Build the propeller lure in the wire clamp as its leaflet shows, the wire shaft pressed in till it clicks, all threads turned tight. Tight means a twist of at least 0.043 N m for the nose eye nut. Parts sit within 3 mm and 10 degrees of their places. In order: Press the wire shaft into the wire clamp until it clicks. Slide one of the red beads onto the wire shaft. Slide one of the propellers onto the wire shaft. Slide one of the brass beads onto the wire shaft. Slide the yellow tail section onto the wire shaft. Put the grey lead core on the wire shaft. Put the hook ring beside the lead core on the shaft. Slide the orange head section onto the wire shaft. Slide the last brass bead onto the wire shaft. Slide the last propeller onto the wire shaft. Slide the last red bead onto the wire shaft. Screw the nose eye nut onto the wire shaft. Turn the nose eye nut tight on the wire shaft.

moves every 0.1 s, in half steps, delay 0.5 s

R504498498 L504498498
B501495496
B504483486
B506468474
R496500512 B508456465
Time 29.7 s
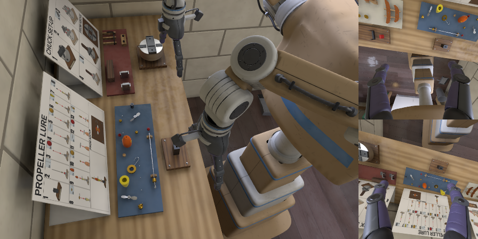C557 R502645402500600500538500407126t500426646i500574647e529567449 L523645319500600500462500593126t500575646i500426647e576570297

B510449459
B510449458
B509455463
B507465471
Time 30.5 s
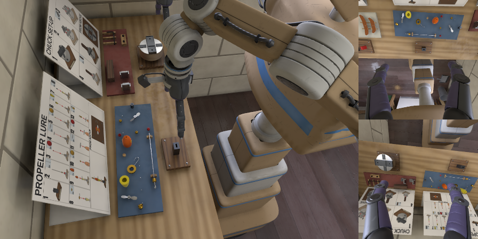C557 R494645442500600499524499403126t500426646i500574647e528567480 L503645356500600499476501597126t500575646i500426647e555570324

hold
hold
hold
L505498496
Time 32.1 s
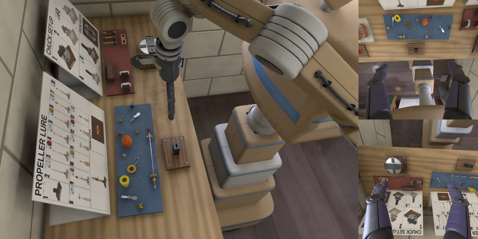C557 R494645451500600500520500402126t500426646i500574647e529567492 L500645365500600500480500598126t500575646i500426647e547570335

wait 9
R503496500
R501494506500502503500
R499488519499504504500
R497482532498506506500e521494519
R494478543499508509500e529490525
R495474555497512510500e536490533
R498472565496514512500e543494543
R500472569494514513500e549500549
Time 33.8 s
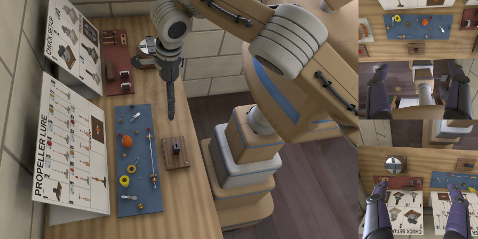C557 R494645452500600500519500402126t500426646i500574647e530566493 L500645365500600500480500598126t500575646i500426647e547570335

R504476574491514513500e555508554
R511480574489514512500e562516558
R517490569486514512500e562526558
R520500558482512512500e560538557
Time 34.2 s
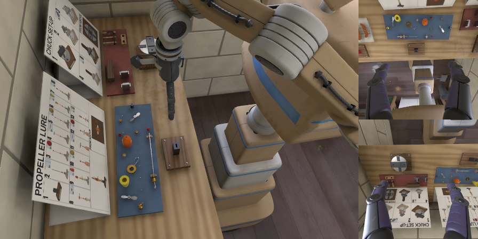C557 R492641461494600498513499401126t500426646i500574647e536565500 L500645365500600500480500598126t500575646i500426647e547570335

R520510544479506509500e554552555
R520518527476502510500e545564551
R517526507473498510500e537574548
R513532485473492510500e524580539
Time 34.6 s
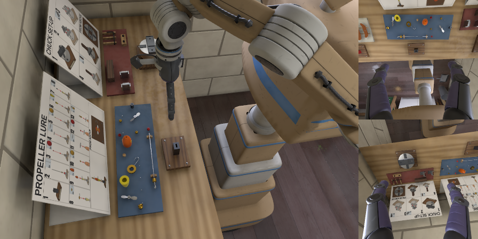C557 R492636477484598491503492400126t500426646i500574647e549567512 L500645365500600500480500598126t500575646i500426647e547570334

R508532464473484510500e506584529
R503530443473478510500e491586520
R500524424475472511500e476582513
R500516410478468514500e463574503
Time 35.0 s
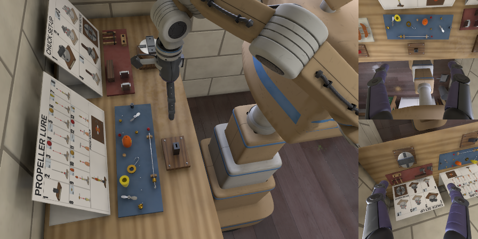C557 R495638487476594476499475403126t500426646i500574647e562578526 L500645365500600500480500598126t500575646i500426647e547570334

R502506401480464515500e453568494
R504498397484462516500e443558487
R507492397488462516500e439542479
R510486397493460517500e435526471
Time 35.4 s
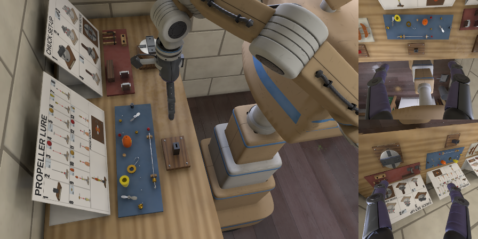C557 R496646480473585454512456411126t500426646i500574647e564597533 L500645365500600500480500598126t500575646i500426647e547570334

R514484407496462517500e439516469
R519482418497466518500e446506472
R520484426500468517500e452496471
R521484436501470516500e456490472
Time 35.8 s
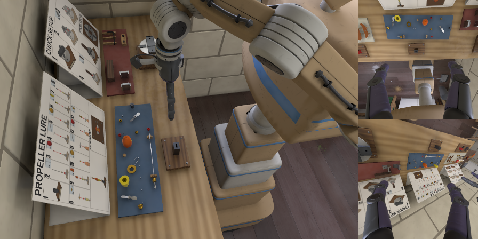C557 R496648459479574436538446425126t500426646i500574647e555611532 L500645365500600500480500598126t500575646i500426647e547570334

R519486449502476514500e461492475
R517490463502480511500e472492480
R514492473503486507500e482488484
R511492481503490507500e484492488
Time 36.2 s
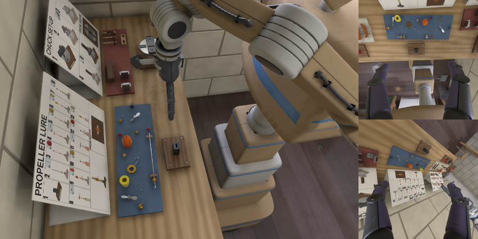C557 R499645439489570429564450441126t500426646i500574647e542615525 L500645365500600500480500598126t500575646i500426647e547570334

R508496489
hold
hold
R503496500
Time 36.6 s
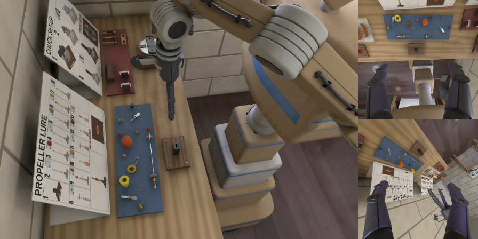C557 R502643428496570429579458454126t500426646i500574647e533613520 L500645365500600500480500598126t500575646i500426647e547570334

hold
hold
hold
R505496496
